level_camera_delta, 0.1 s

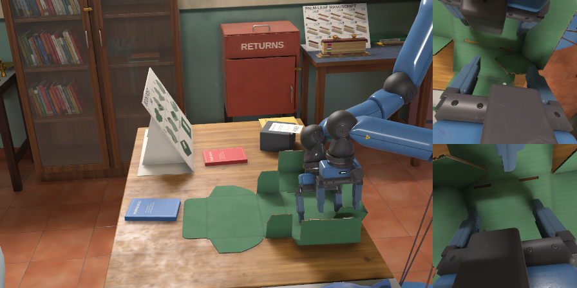R 258 768 1199, 3 86 -51, -100 0 -6, 93. L 291 695 1142, 2 100 0, 100 -2 5, 82. Base. Camera 788, -2 41 91, 100 4 0

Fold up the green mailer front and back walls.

R502507500501499500501 L481510498500500502499 B500500500
